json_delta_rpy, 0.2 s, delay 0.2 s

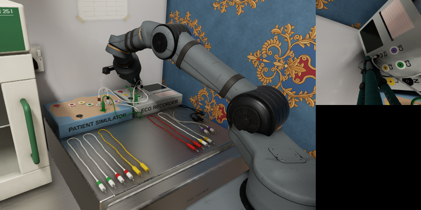R 827 -167 83, 49 -54 -69, -87 -33 -36, 13. Camera -55 392 451, 72 -56 -41, -60 -80 5

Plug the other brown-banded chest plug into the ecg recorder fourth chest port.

{"arm": {"grip": 0.22}}
